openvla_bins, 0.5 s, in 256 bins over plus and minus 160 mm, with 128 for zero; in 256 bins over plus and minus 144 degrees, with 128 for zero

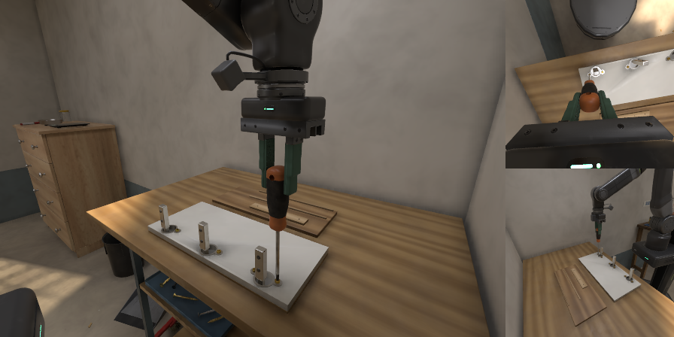R 39 20 344, 1 96 28, -73 -19 66, 31. Base. Camera 1120, -1 -96 -28

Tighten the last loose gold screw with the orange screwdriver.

129 123 126 128 124 127 52 128 128 128
